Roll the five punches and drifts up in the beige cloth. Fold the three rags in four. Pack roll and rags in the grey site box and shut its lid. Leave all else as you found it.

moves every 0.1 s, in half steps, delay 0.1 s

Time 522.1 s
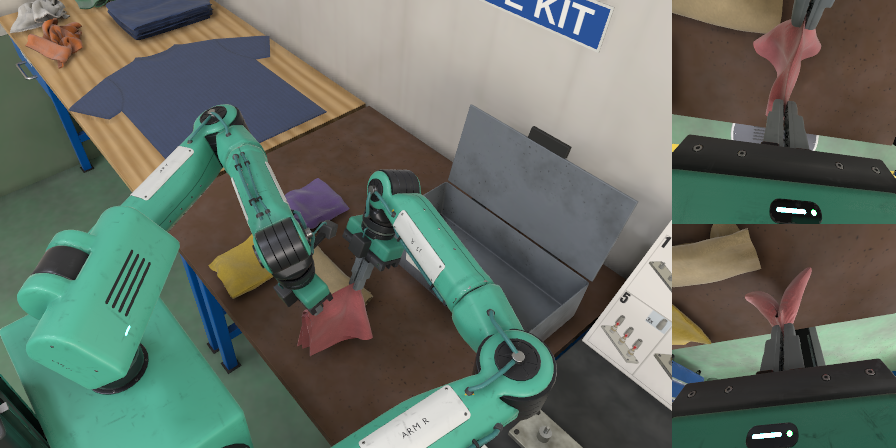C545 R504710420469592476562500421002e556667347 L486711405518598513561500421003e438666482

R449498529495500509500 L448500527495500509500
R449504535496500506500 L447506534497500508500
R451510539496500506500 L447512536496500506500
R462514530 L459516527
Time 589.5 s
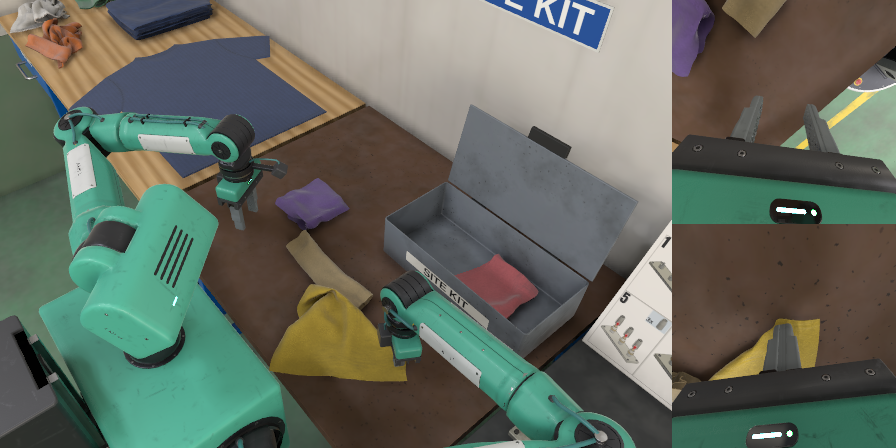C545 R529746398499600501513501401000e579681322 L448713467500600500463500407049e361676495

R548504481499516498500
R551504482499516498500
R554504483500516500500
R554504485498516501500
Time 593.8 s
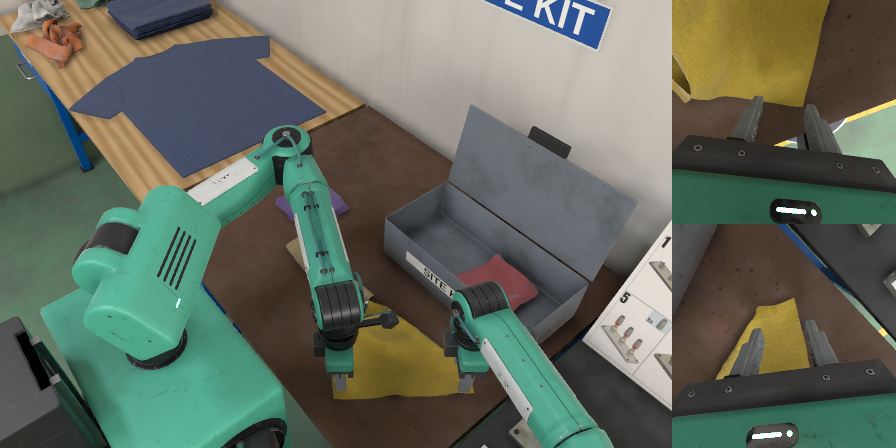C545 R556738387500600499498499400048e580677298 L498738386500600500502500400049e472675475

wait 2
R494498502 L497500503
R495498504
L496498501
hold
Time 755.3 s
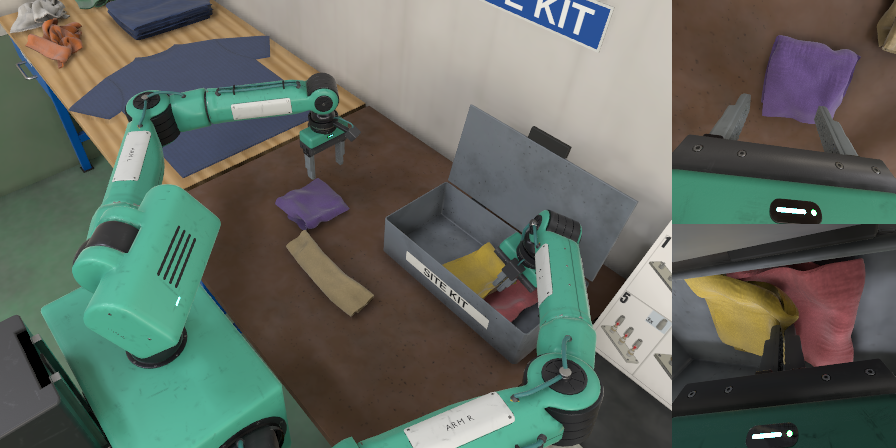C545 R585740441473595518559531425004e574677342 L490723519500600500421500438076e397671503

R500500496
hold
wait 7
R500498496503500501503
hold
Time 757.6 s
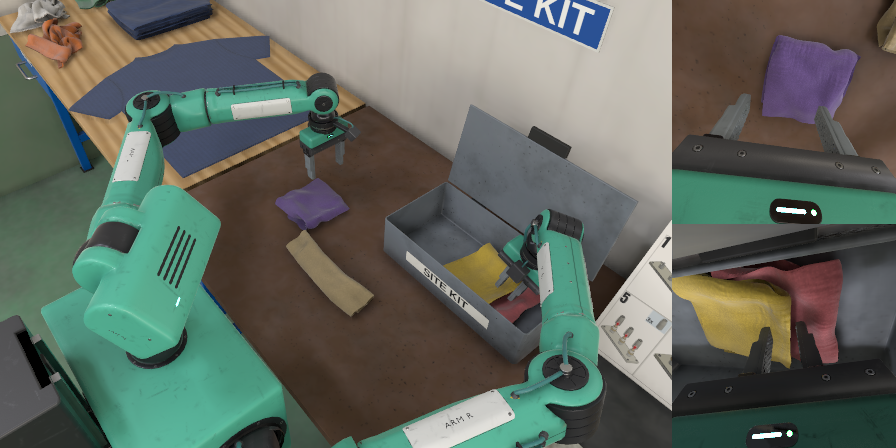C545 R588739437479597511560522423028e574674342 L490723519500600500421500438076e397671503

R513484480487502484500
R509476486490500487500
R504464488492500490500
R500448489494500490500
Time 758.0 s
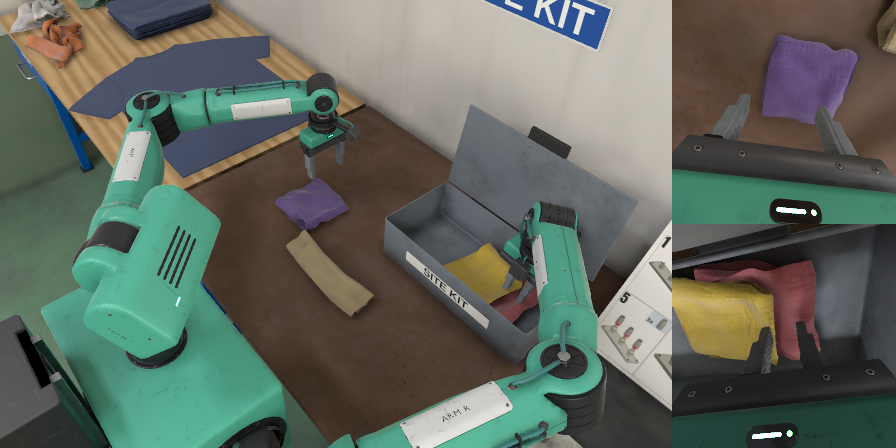C545 R591735434490600502561507421028e573668342 L490723519500600500421500438076e397671503

R498434490496500491504
R494430490499500492500
R489432487503500492507
R480432482507500491500e500456468
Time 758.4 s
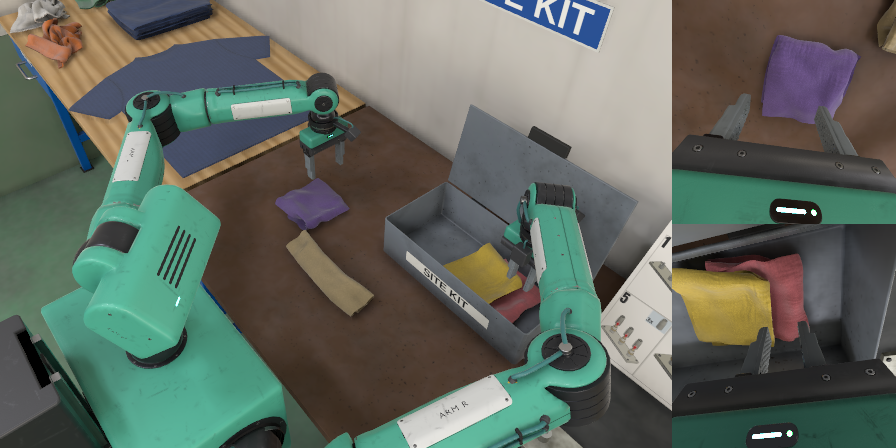C545 R590722432498600498561500421032e572660341 L490723519500600500421500438076e397671503

R473430476509500490504e501452459
R469438471511500489500
R467452470509500490503
R461464466507500491500
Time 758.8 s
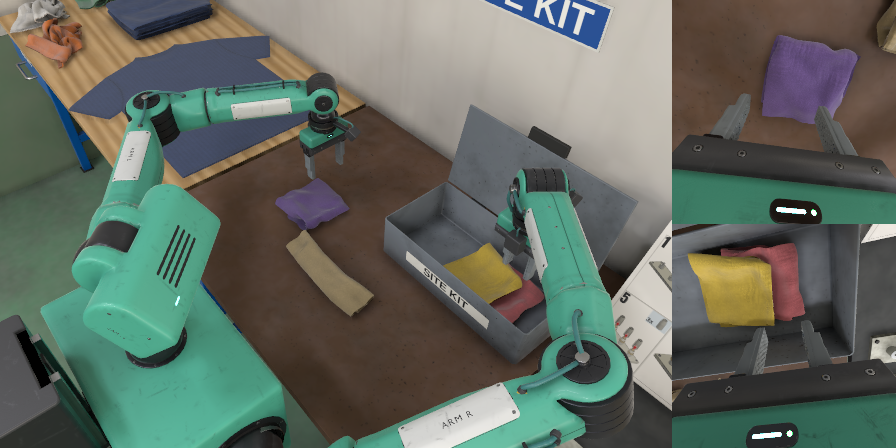C545 R585708427506600505561501421040e573650331 L490723519500600500421500438076e397671503

R456472459507500491503
R453476452507500491500
R449476447508500493503
R450480451506500493500e499482453
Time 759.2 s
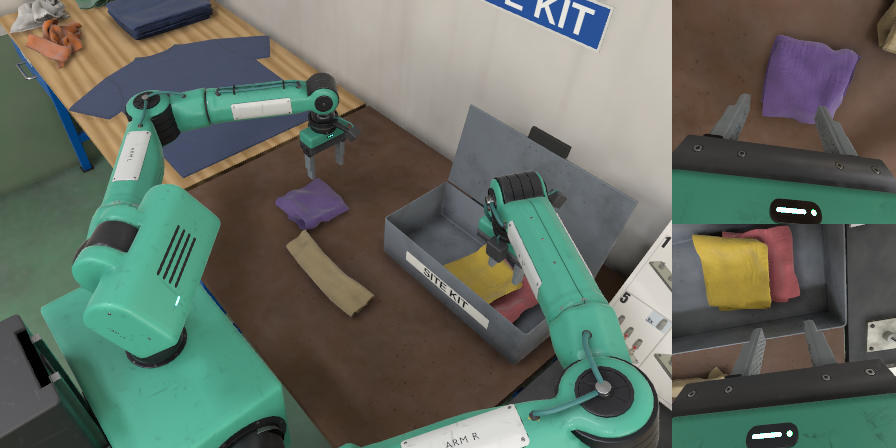C545 R575701419514598511561500421046e573644319 L490723519500600500421500438076e397671503

R457484457504500494500e496482463
R467488466503500497500e497490471
R479494474502500499500e499496481
R490498487e500500496
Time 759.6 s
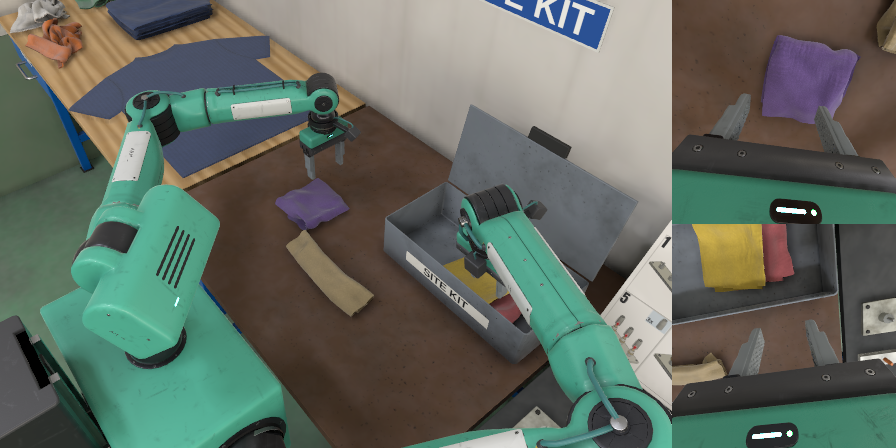C545 R565698409519597515561501421049e572640309 L490723519500600500421500438076e397671503

R498498494500500500500
hold
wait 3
R499498498
R500498500
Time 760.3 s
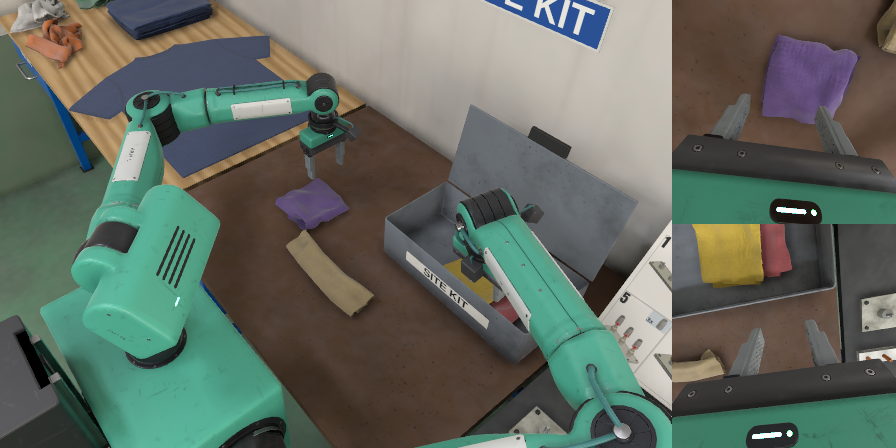C545 R565698408519597515561501421049e572640308 L490723519500600500421500438076e397671503

hold
hold
hold
L499510498498502501495
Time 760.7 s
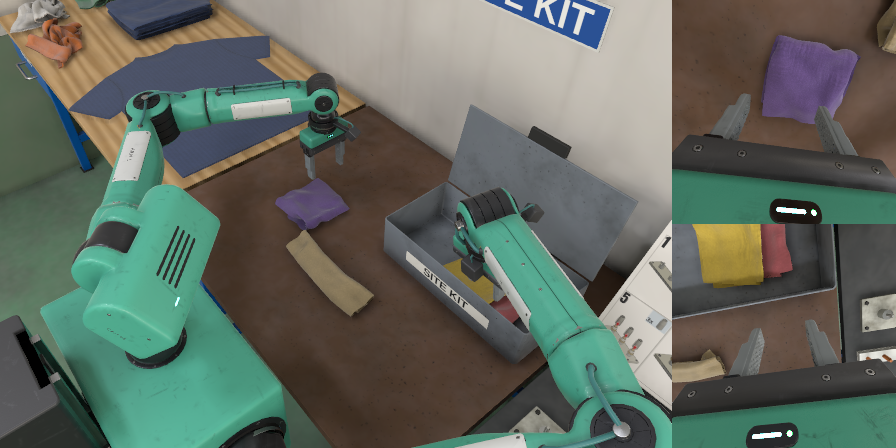C545 R565698409519597515561501421049e572640309 L490723519500600500421500438076e397671503

L502526499497504503486
L505542502498506505500
L507552502496508506496
L505556502496508506500
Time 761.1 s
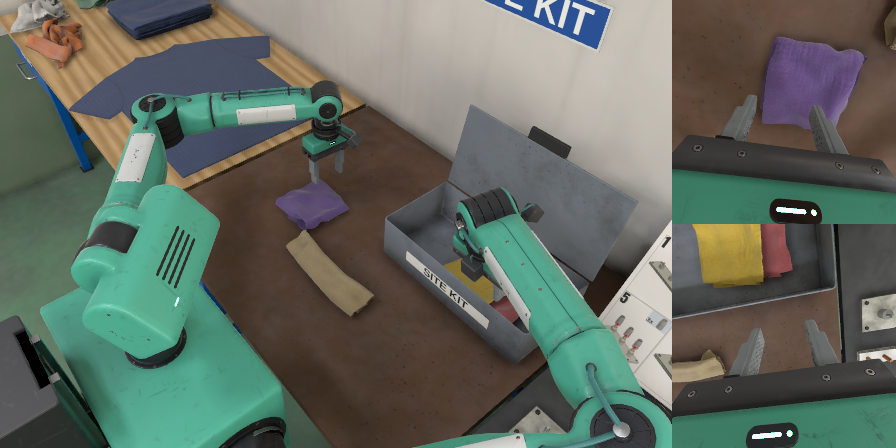C545 R565698409519597515561501421049e572640309 L491730519497600498419496441058e399673503

L503552501497506503500e520514501
L501546497
L499538498
L499532498
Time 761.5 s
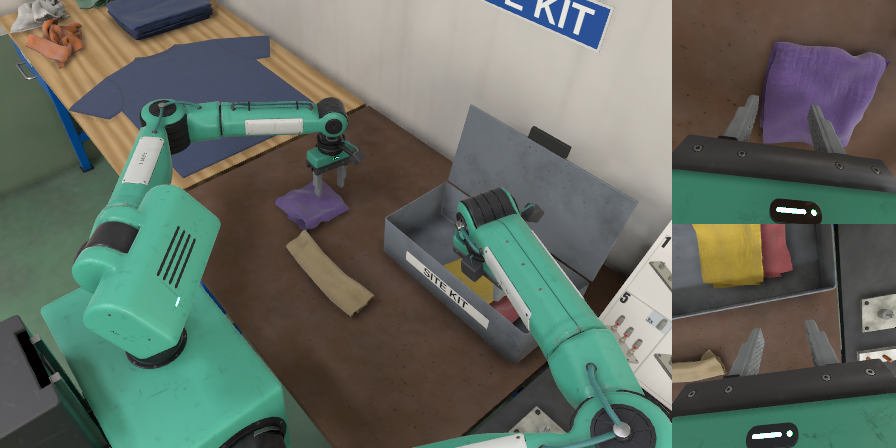C545 R565698409519597515561501421049e572640309 L491742519494600495417493444058e403677503

L499522498
L499510498
hold
hold
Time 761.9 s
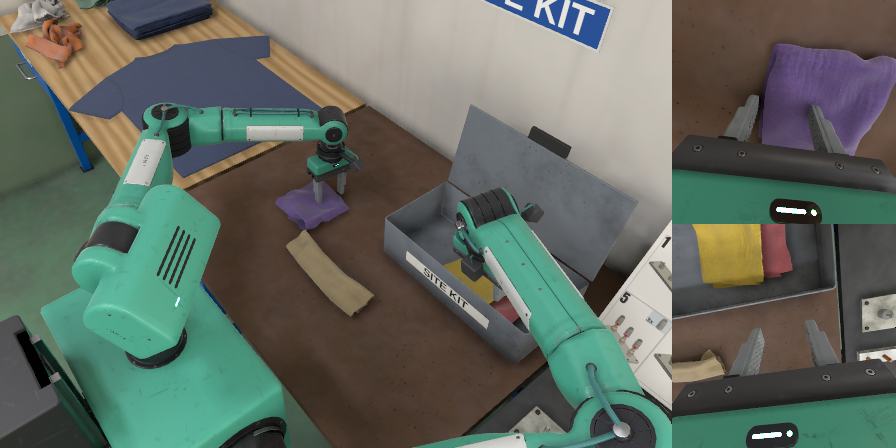C545 R565698409519597515561501421049e572640309 L491746520495600496417493444058e403679503

L499498498
L499500498
L499504498
L499504498
L499504498
L499504498
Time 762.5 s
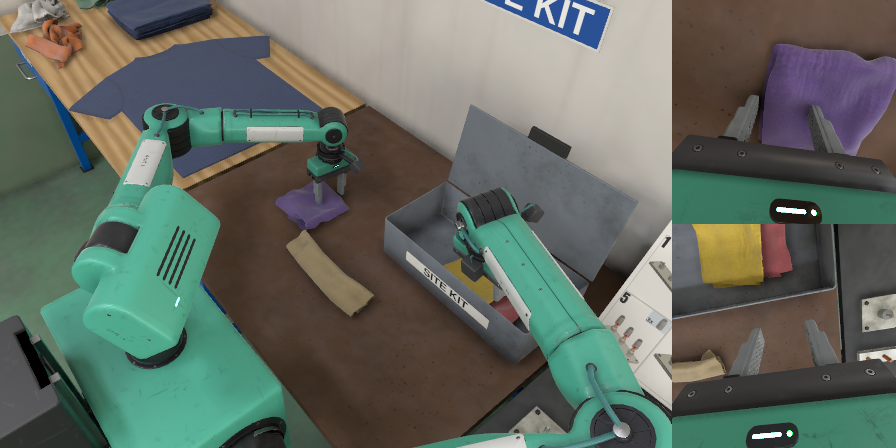C545 R565698409519597515561501421049e572640309 L491747520495600496417493444058e403680503

L499504498
L499506498
L499506498
hold
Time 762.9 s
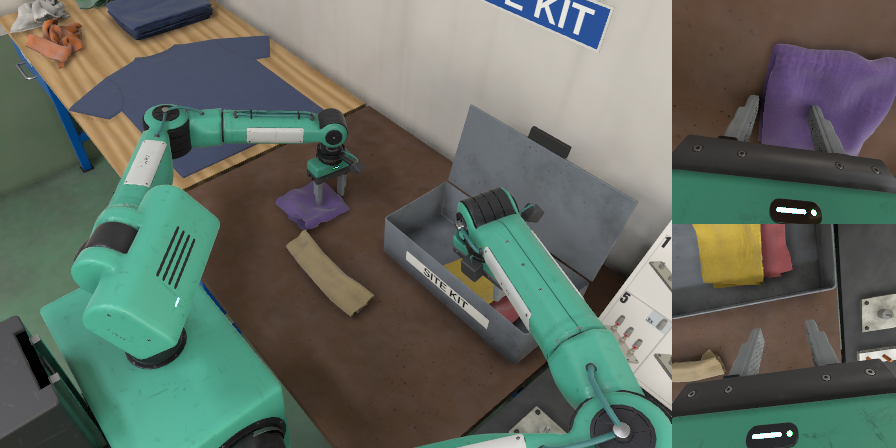C545 R565698408519597515561501421049e572640309 L491748520495600496417494444058e403680503

L499506498498500501496
L497506497
L496506495499500503494
hold
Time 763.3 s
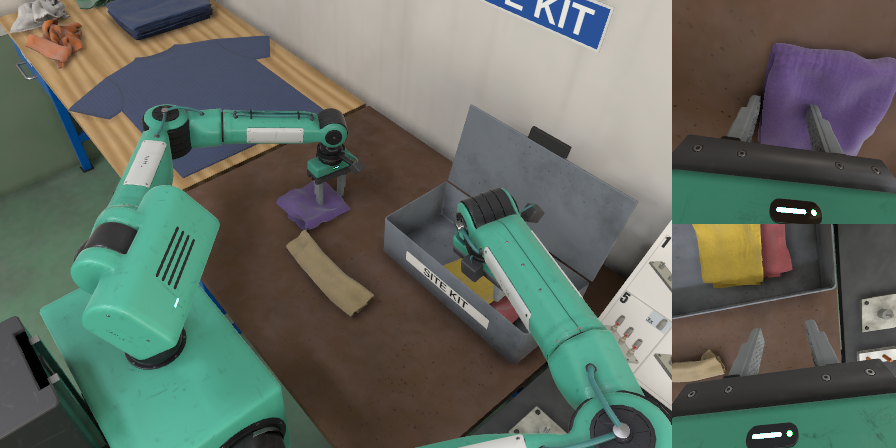C545 R565698409519597515561501421049e572640309 L491748520495600496417494444055e403680503

L493506494499500503492
hold
L493506494497500503496
L493506494
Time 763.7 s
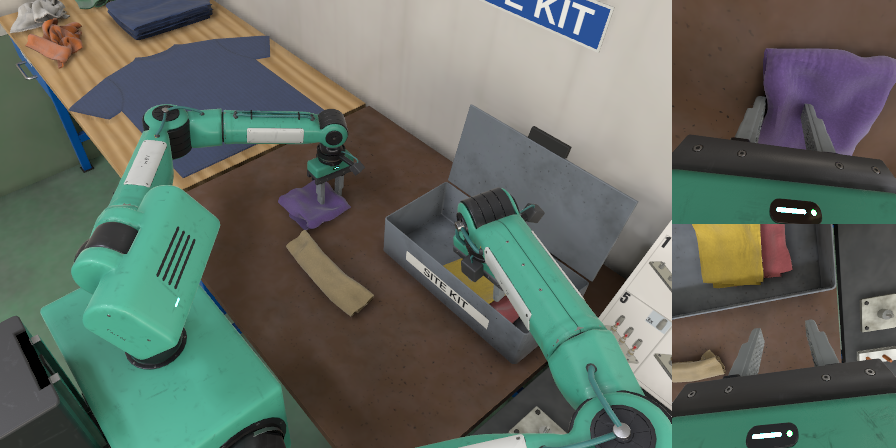C545 R565698409519597515561501421049e572640309 L491748519494600496417493444040e403680503

L493506494498500501495
L491506495497500503500
R497498499 L493506494497500503495
L493506494497500503500
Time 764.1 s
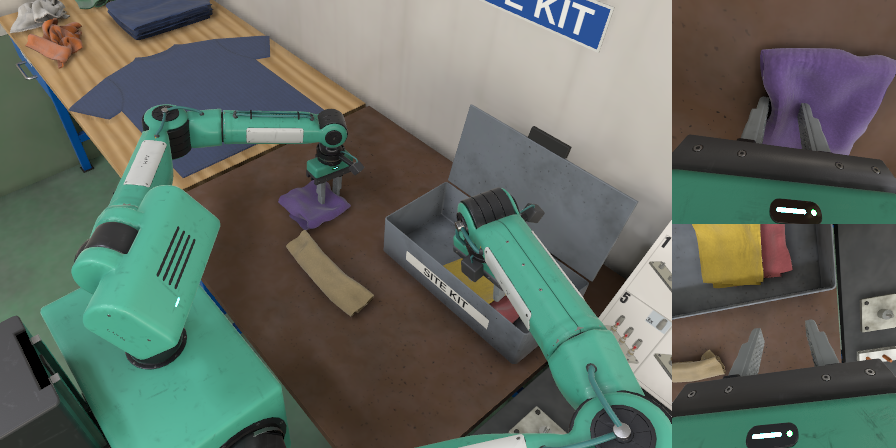C545 R565698409519597515561501421049e572640309 L491748519493600495417491444035e403680503

L493506494497500503494
L491506495497500503500
L493506494498500505495
L493506494496500506500
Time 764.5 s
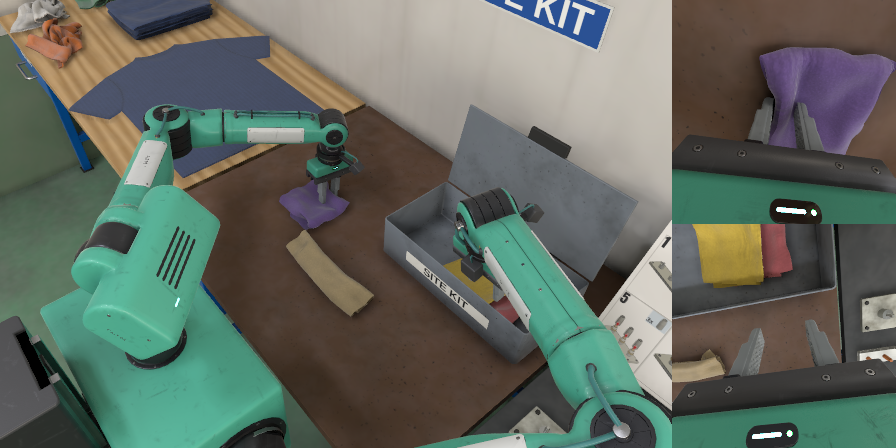C545 R565698409519597515561501421049e572640309 L490748519492599494418490444025e403680503

L494506496495500504494
L493506494496500506500
L493506494496500506493
L493508494
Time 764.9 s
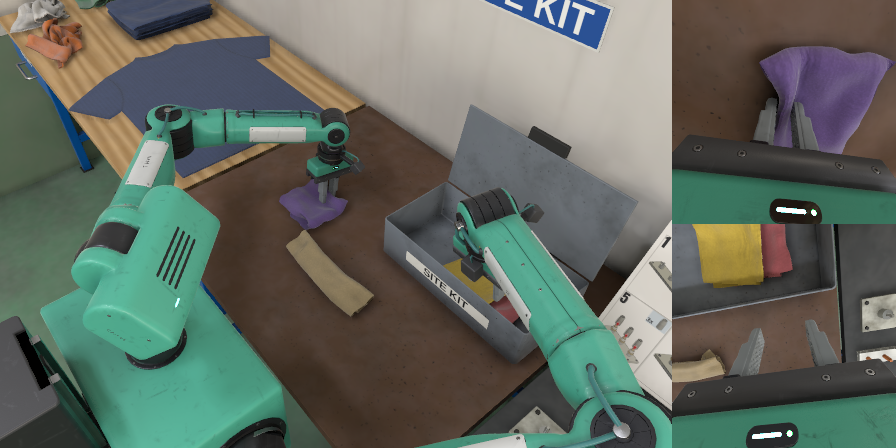C545 R565698409519597515561501421049e572640309 L489748518488599491418485445015e405680503

L492508497498500501493
L491508495500500500493
L491510495
hold
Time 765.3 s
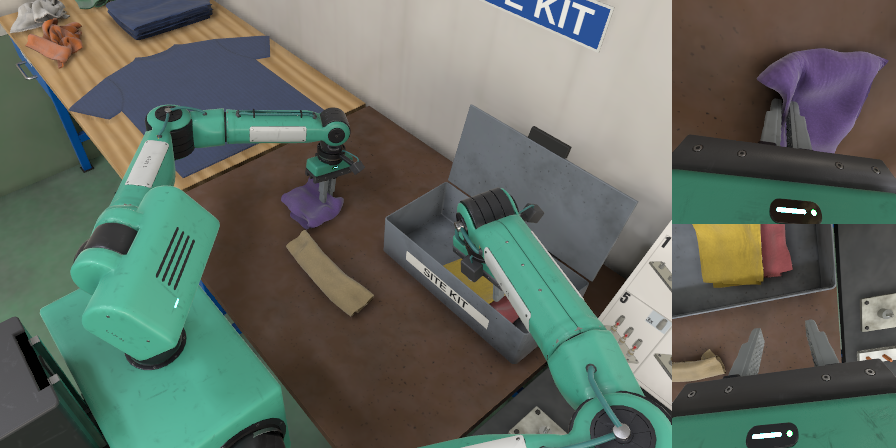C545 R565698409519597515561501421049e572640309 L489748517488599490418484445007e404680503

L494504496
hold
L497506497
hold
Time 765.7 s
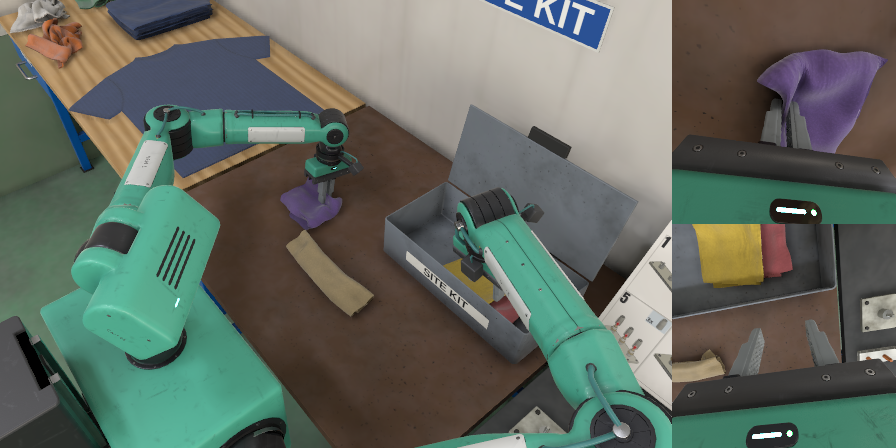C545 R565698409519597515561501421049e572640309 L488748517488599490418484445007e404680503

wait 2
L497500497
L496496495
L496486495502500499500
L495476493
L493470494503500497500
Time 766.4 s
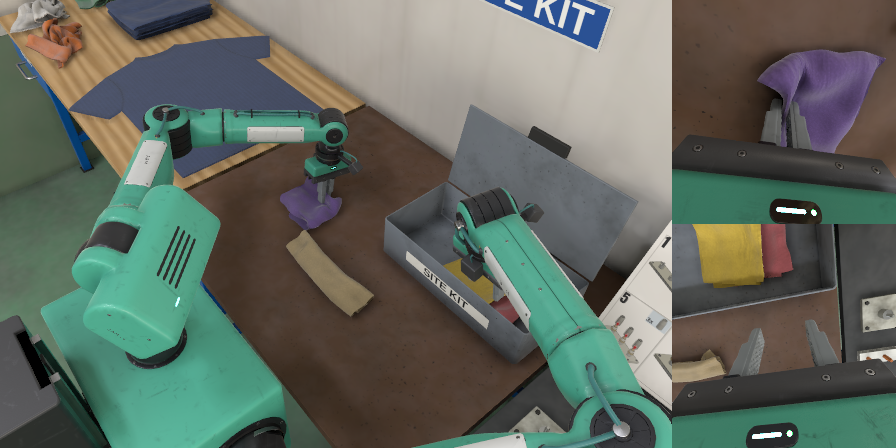C545 R565698409519597515561501421049e572640309 L488747517488599491418485445007e403680503

L494468496
L496468495501500497500
L498472494501500497500
L496480495
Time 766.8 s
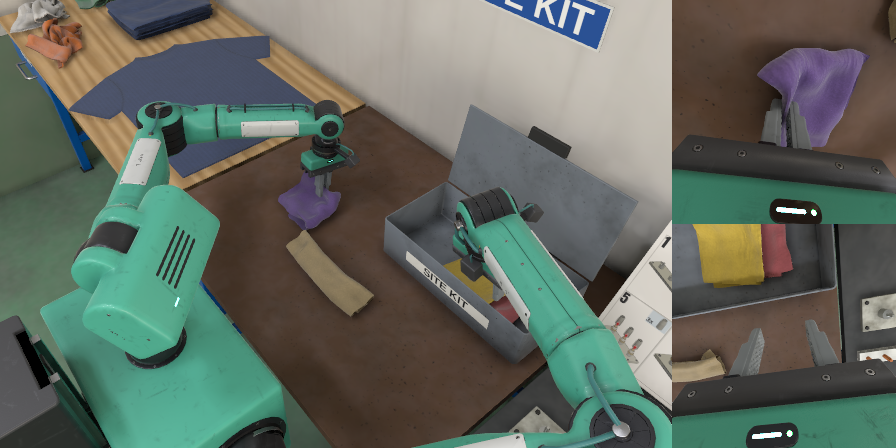C545 R565698409519597515561501421049e572640309 L486740516490599492418487445007e400678503

L497486497502500499500
hold
L499496498
hold
